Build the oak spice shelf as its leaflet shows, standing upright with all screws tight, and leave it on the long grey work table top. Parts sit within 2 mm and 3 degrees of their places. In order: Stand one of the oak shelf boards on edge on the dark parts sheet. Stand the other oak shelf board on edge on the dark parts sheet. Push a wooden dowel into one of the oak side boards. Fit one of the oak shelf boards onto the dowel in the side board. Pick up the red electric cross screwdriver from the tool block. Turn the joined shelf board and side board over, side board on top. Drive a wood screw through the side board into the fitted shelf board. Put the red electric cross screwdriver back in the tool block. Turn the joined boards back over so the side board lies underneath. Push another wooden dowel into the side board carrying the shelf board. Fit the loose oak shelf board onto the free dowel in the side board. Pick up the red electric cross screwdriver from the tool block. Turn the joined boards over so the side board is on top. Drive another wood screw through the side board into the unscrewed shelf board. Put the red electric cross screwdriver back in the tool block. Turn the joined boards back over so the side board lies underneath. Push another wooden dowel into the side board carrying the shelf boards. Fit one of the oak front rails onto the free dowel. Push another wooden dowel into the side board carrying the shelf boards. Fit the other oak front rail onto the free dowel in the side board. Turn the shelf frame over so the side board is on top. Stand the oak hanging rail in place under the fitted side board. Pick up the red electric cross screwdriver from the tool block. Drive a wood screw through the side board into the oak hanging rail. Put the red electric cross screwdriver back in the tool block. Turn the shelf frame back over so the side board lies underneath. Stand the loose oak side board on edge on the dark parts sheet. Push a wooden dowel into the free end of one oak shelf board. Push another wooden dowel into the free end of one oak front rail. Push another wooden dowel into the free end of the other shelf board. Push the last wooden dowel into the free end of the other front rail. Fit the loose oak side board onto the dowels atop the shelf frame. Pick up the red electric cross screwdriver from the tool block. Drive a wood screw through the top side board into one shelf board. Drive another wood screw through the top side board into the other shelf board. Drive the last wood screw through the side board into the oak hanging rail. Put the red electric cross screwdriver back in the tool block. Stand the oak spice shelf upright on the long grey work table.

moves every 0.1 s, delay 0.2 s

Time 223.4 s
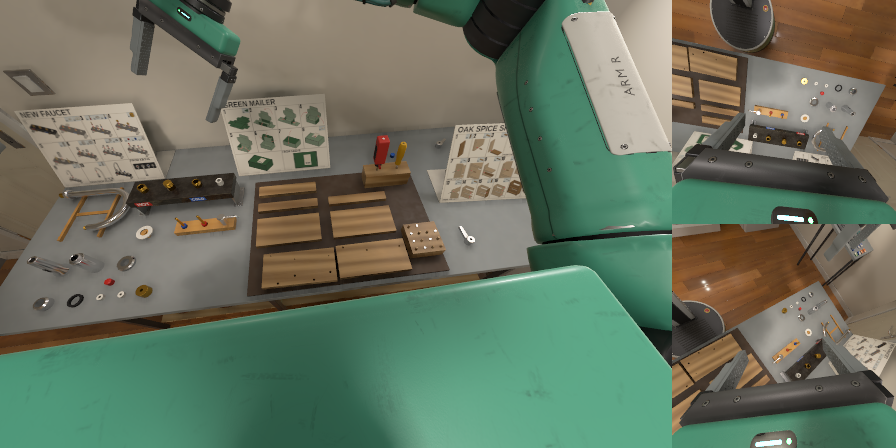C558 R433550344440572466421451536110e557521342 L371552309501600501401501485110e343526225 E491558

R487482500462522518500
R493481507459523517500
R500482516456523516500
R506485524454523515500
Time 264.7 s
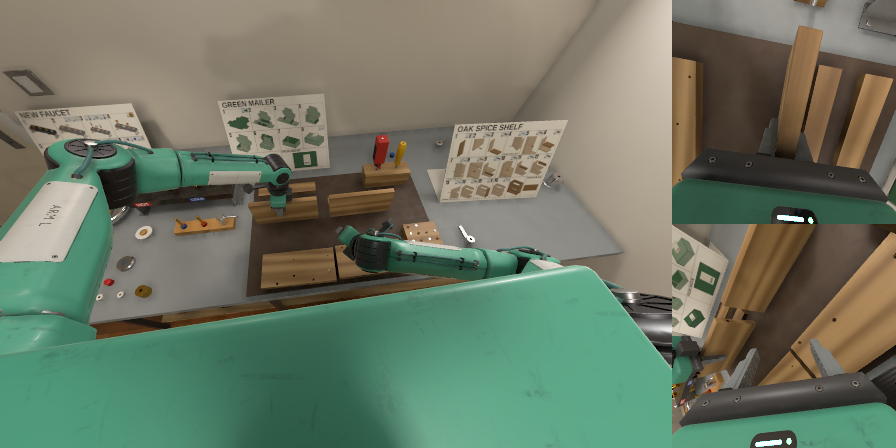C558 R512658339481579559572552453075e613625294 L449673371486599499487500599018e398570318 E491558

R515486537493533519500
R515487537493533519500
R515486537494533519500
R516486536494533519500
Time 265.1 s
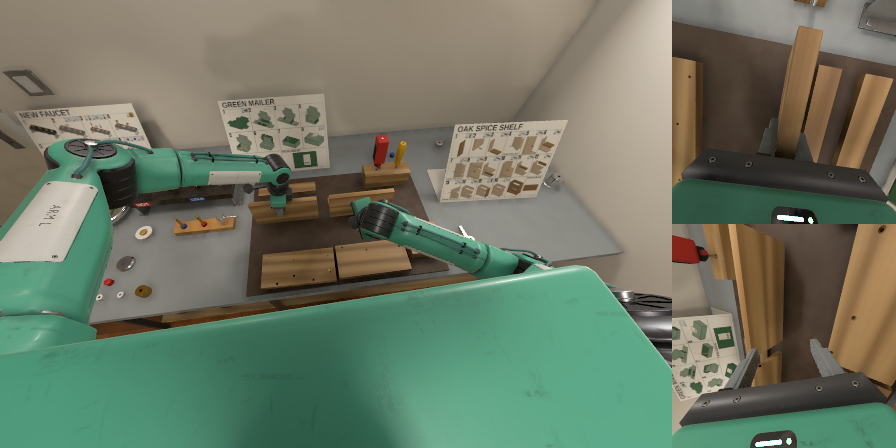C558 R518652355486581557524558423075e611628292 L449673371486599499487500599018e398570318 E491558

R515486536495533519500
R515486537495533518500
R515486537495534518500
R515485537496534518500
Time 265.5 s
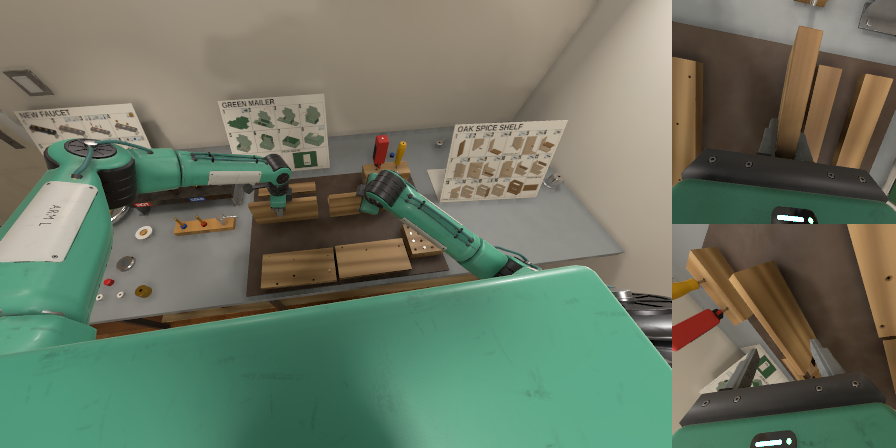C558 R525647371490583555468549419075e604632293 L449673371486599499487500599018e398570318 E491558

R515485537497534517500
R516485537497534517500
R515486536497534517500
R515485537497533516500
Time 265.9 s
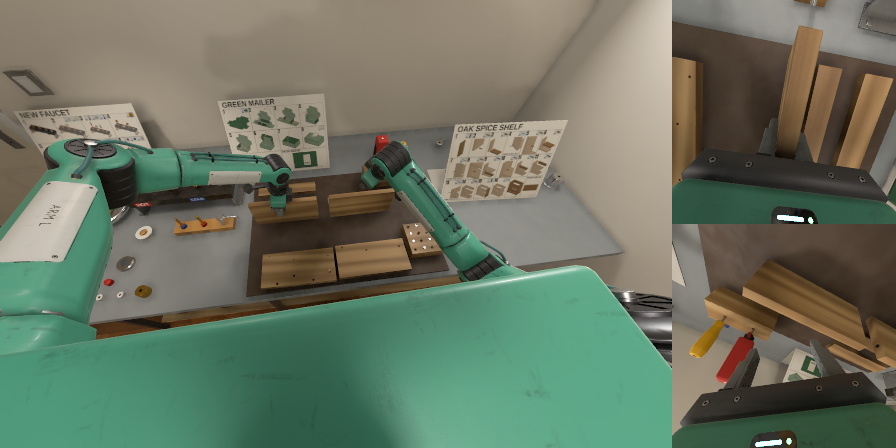C558 R532641388494585553422529445075e592635297 L449673371486599499487500599018e398570318 E491558

R515485539498530515500
R517484542499520510500
R517485544499510505500
R513492536500504501500
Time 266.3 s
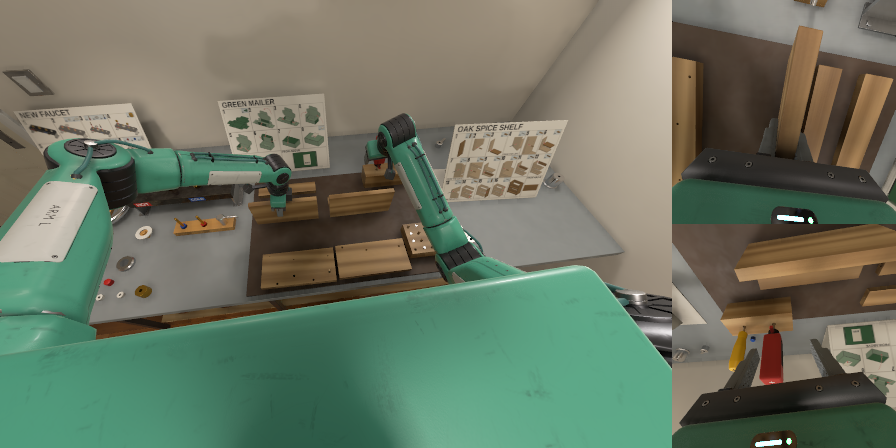C558 R538635404498586550401505488075e579633305 L449673371486599499487500599018e398570318 E491558

R507501524501501500500
R503505512
R501504505
R500502501
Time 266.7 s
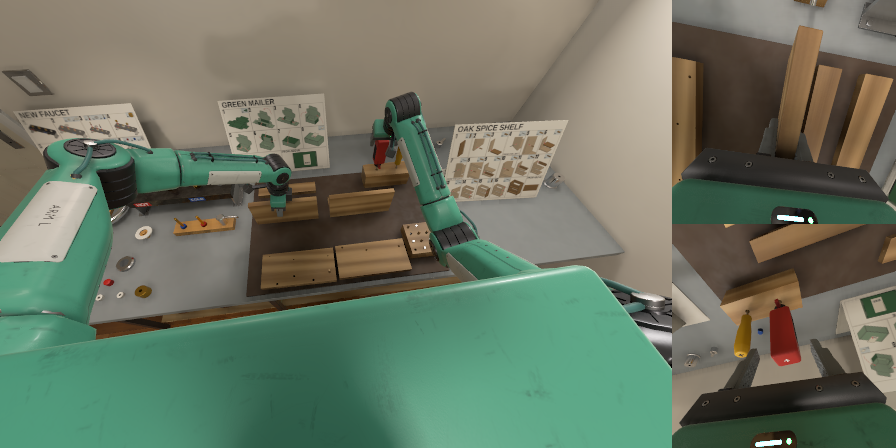C558 R544633419499587549400500498075e575626314 L449673371486599498487500599018e398570317 E491558

hold
hold
hold
hold
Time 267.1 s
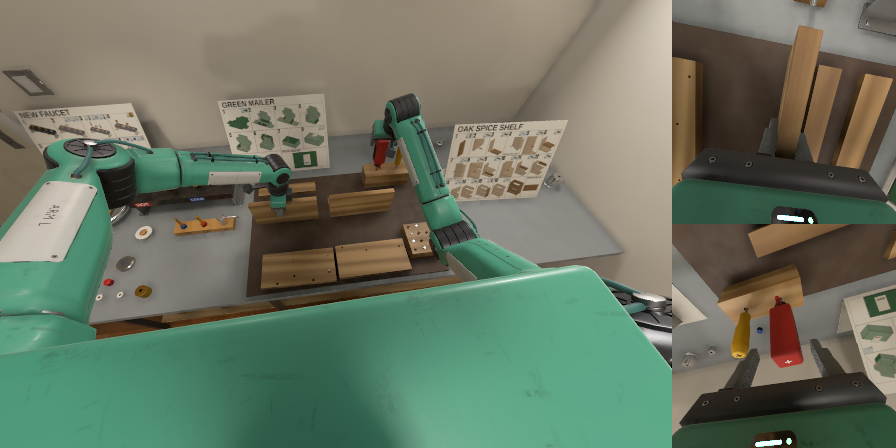C558 R544634421499587550400500498075e575626314 L449673371486599499487500599018e398570317 E491558

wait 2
R499500497500498500500
R499503496500495500500
R499507496500493500500
R500511497500492500500
R499518503500494500500
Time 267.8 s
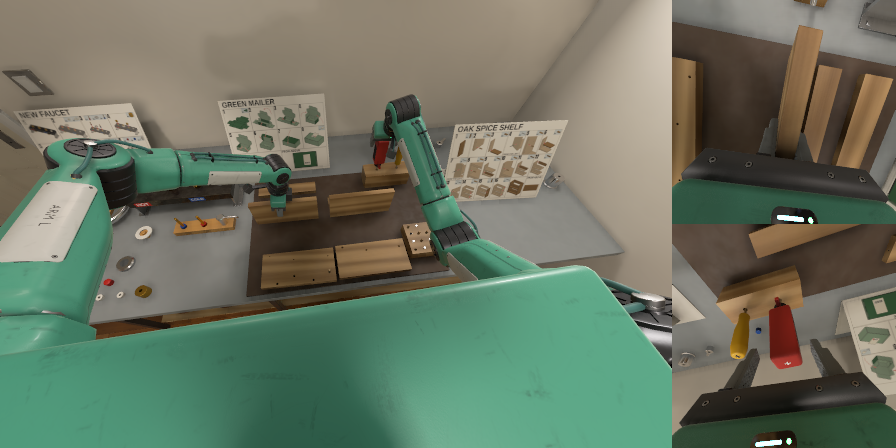C558 R544635421497587550400500494075e576626314 L449673371486599499487500599018e398570317 E491558

R498524510500497500500
R497525513
R498521511
R498514507
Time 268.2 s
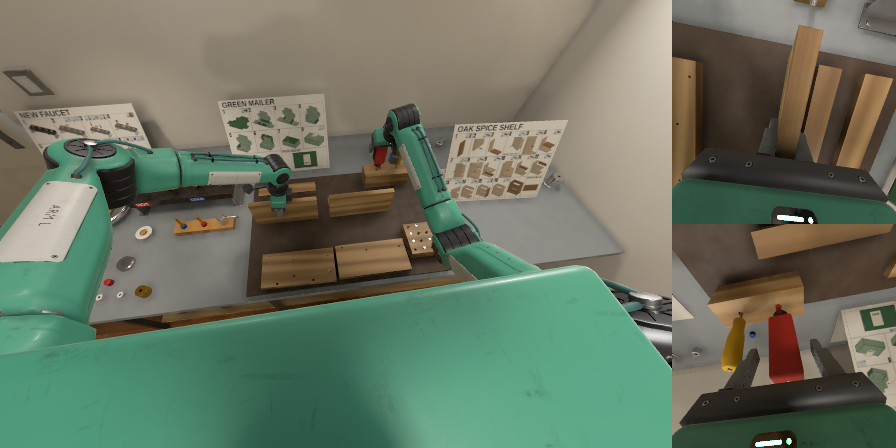C558 R543643423493587549401500486075e577627313 L449673371486599499487499599018e398570318 E491558

R499507503
R500502501
R500500499
hold
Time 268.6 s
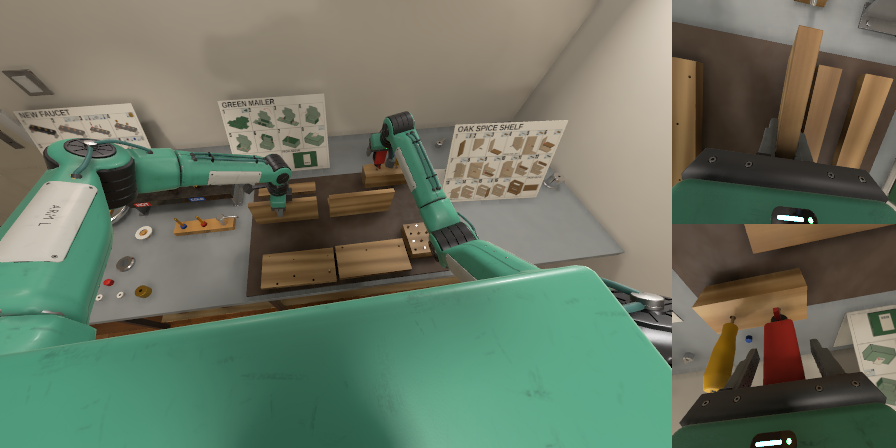C558 R542650426493587549401500486075e575627313 L449673371486599499487500599018e398570317 E491558

R500499499500499500460
R500499499500499500460
R500499499501500500460
R500499498501500500460
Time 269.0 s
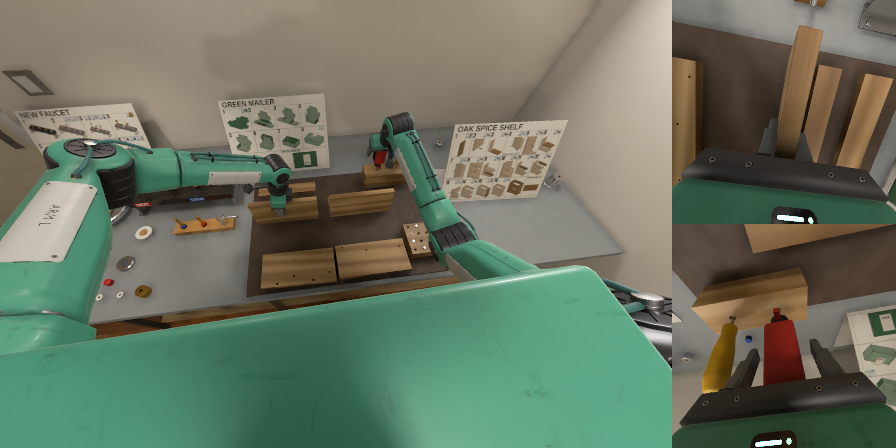C558 R542650427492587549401500485064e575627314 L449673371486599499487500599018e398570317 E491558

R499499499500500500490
R499499499500500500490
R499499499500500500490
hold
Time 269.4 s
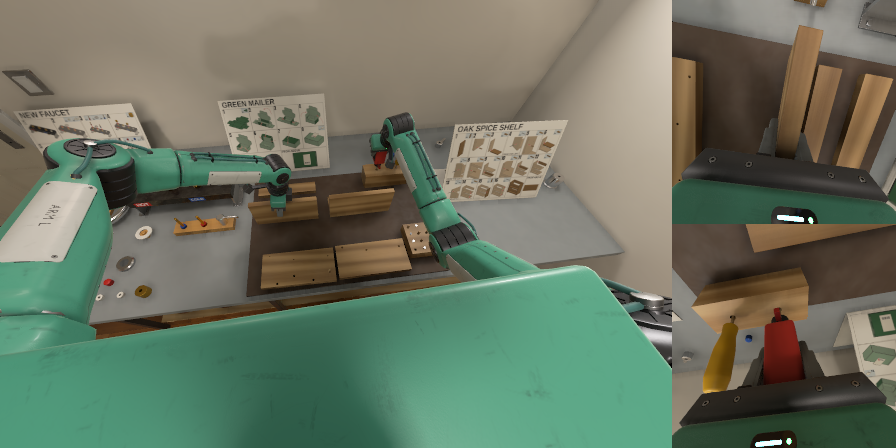C558 R543650427493587549401500485042e575627313 L449673371486599499487500599018e398570317 E491558

hold
hold
hold
hold
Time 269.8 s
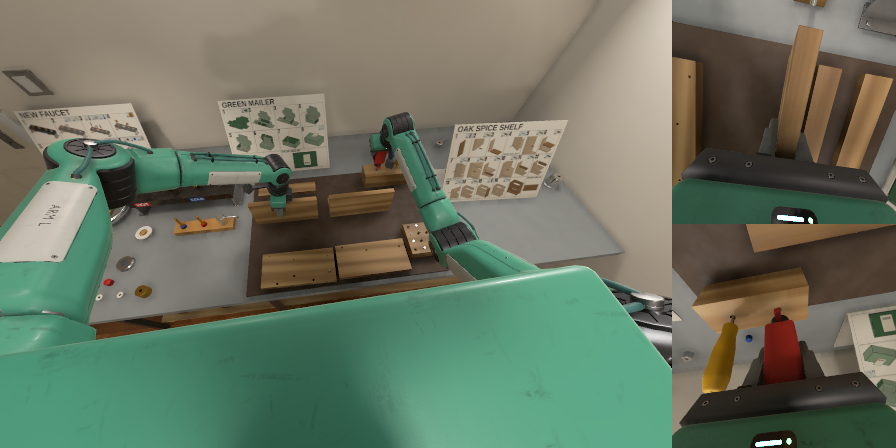C558 R543650427493587549401501485042e575627313 L449673371486599499487500599018e398570317 E491558

hold
hold
hold
hold
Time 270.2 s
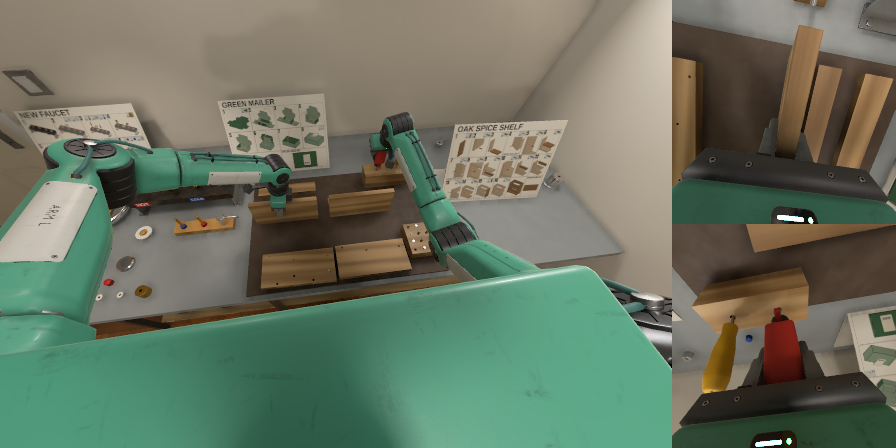C558 R543650427493587549401501485042e575627313 L449673371486599499487500599018e398570317 E491558

hold
R499494498
R499489498
R499478499
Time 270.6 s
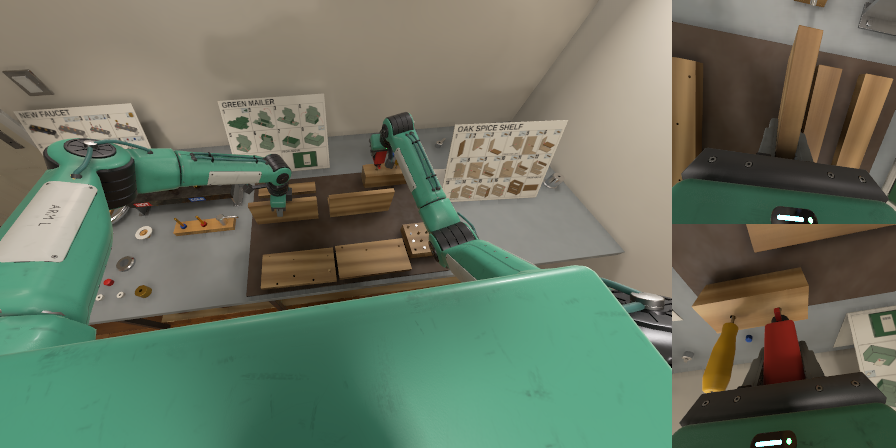C558 R543650427493587549401501485042e575627313 L449673371486599499487500599018e398570317 E491558

R500468499
R500458499
R500455498
R505457496499497500500
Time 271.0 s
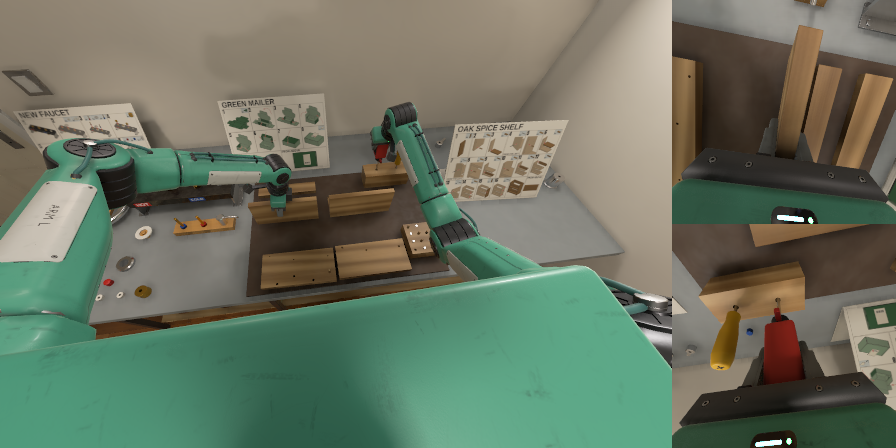C558 R543641426493587549401500485042e575625315 L449673371486599499487500599018e398570317 E491558

R513464492498492499500
R529476485497483498500
R542489476496475497500
R544496466495470497500
